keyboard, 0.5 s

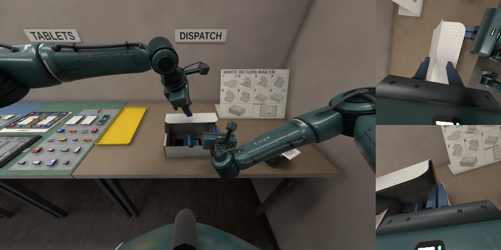R 112 336 408, 4 18 98, 100 5 -5, 2. L 3 234 402, 29 87 39, 3 40 -92, 42. Base. Head -1 38. Camera 1288, 0 61 79, 100 0 0

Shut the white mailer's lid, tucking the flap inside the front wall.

R> z2 L> d6 f29 w4
